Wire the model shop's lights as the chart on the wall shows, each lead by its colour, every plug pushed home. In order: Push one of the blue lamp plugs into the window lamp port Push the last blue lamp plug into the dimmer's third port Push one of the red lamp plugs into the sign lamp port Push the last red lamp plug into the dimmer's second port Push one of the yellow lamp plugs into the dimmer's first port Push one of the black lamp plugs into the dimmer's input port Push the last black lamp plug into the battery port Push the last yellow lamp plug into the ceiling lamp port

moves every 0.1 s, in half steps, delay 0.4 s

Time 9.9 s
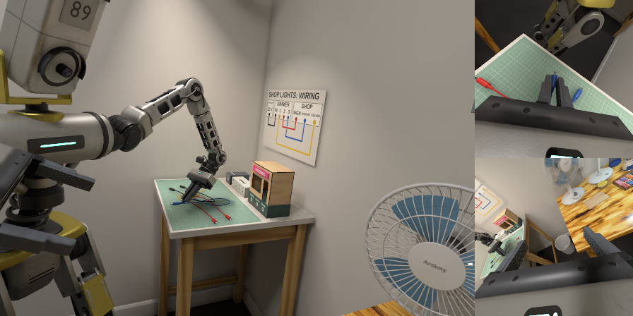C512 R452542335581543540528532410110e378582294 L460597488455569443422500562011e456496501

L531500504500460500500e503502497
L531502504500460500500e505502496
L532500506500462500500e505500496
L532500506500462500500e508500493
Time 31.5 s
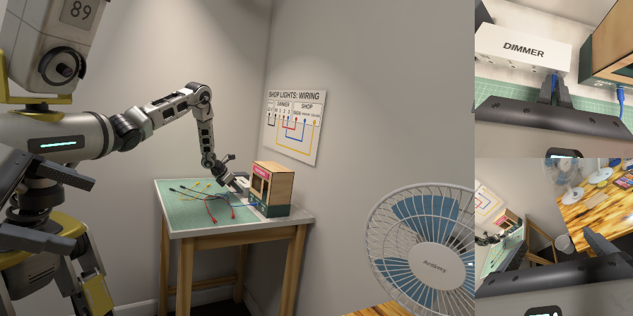C512 R452542335581543540528532410110e378582294 L513602540568568528538500408010e464499496

hold
L495490498500500500505
L485472493500502500500
L480462490500512500500
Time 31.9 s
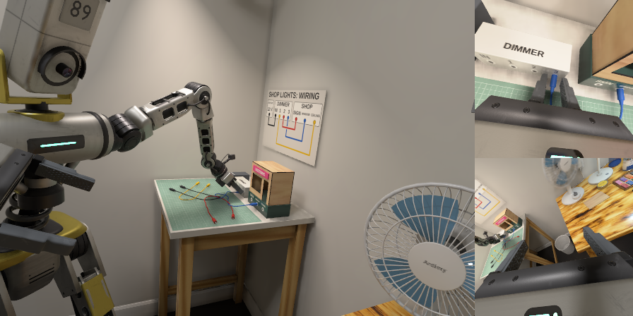C512 R452542335581543540528532410110e378582294 L513602540568568528538500408026e464499496

L481464488502524499500e495478487
L485472486500532500500e509490482
L488476479500536500500e515498482
L489478474500538500500e513500487
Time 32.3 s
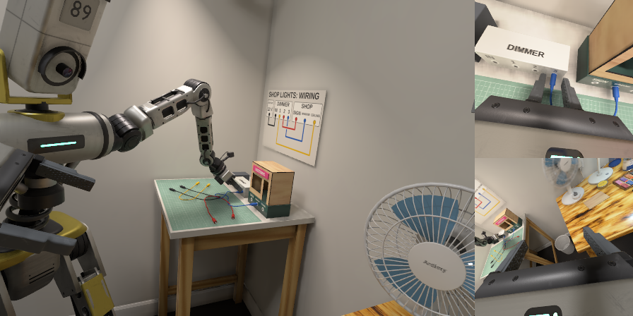C512 R452542335581543540528532410110e378582294 L511598539568568527537500407031e464497495

L490482470500538500500
L493488467498536501500
L496494463498536501500
L498498465500536500500
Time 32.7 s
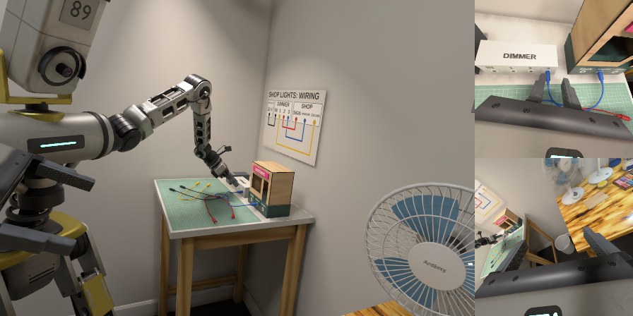C512 R452542335581543540528532410110e378582294 L508592535573568510514500401031e464494491

L498500465500536500500
L500500462500536500500
L501502461500536500500
L500502462500538500500
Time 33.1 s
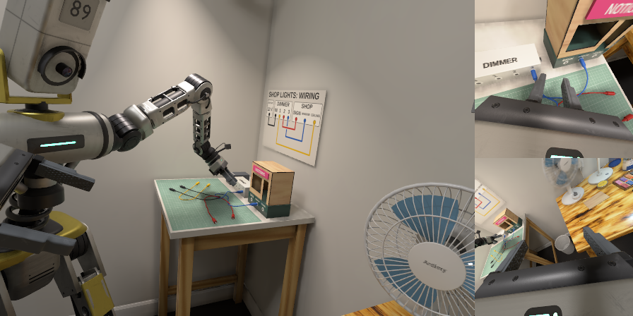C512 R452542334581543540528532410110e378582294 L506590528573568490487500401031e465494491

L500502464500536500500
L500502464500536500500
L500502462500536500500
L498502463500536500500e501508504
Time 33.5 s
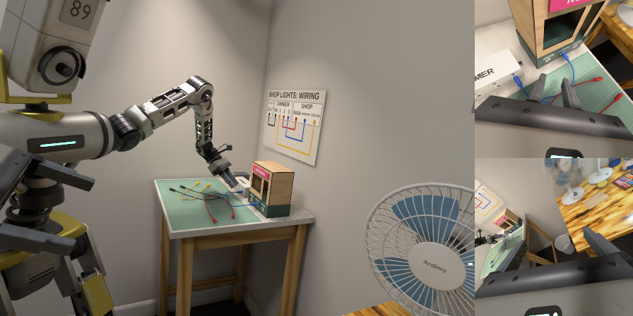C512 R452542334581543540528532410110e378582294 L506590520567568471461500408031e466495491

L500502462498536501500
L500500464500536500500
L498502465500536500500
L498502465500536500500
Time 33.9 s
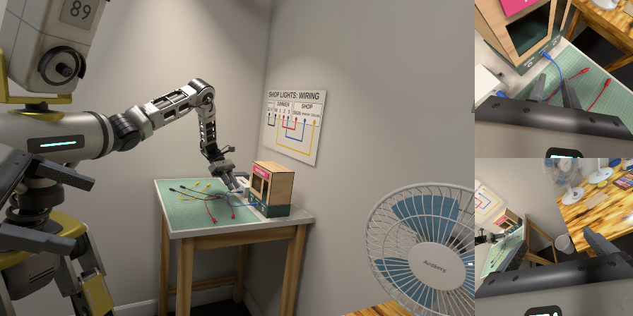C512 R452542335581543540528532410110e378582294 L506590512557568454437500422031e467497491

L498502465500536500500
L500502464500536500500
L500506464500536500500
L499512466500536500500e510516499
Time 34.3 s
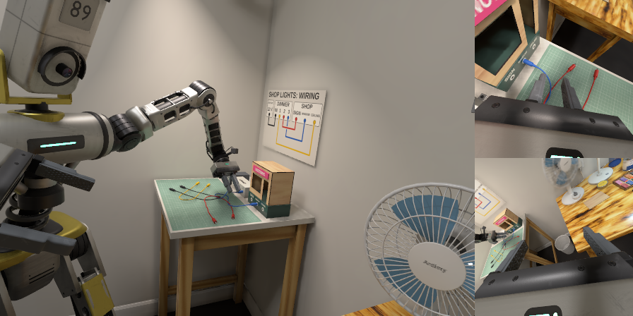C512 R452542334581543540528532410110e378582294 L506591504543568441419500441031e469499491

L498518471500536500500e510522503
L498520477498534501500
L499522485500528500500
L499522492500518500500
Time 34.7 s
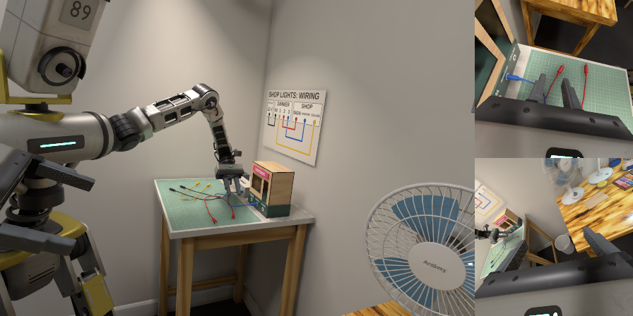C512 R452542334581543540528532410110e378582294 L506592497528568432408500462031e471501489

L498520494500510500500
L499514496
L502508499
hold
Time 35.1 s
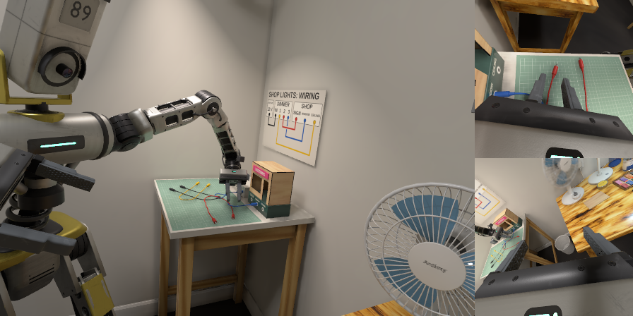C512 R452542335581543540528532410110e378582294 L506596492509568427401500488031e474507489

L500500500
hold
L500504494
L502514482
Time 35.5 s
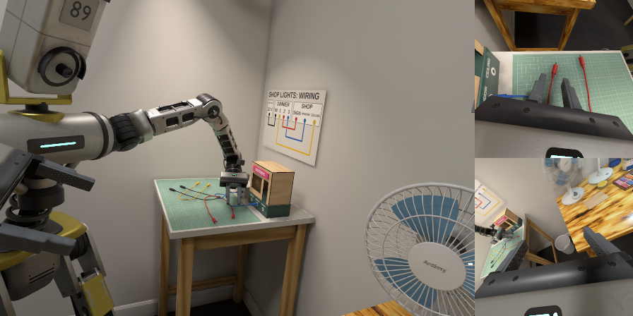C512 R452542334581543540528532410110e378582294 L506599491507568427400500490031e475509489

L502524470500498500500
L502528463
L501526466e503502497
L502520474
L500512483
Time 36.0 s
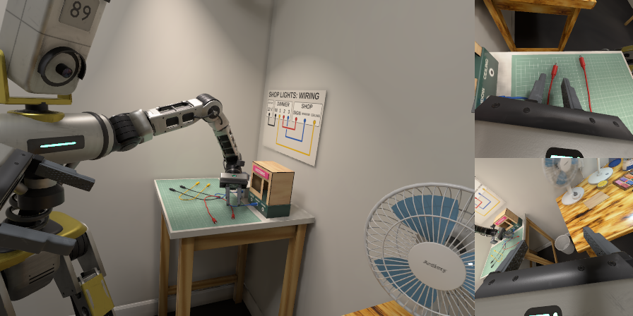C512 R452542335581543540528532410110e378582294 L506600490507568427400500490031e475510489

L501508491
L502504495
hold
hold
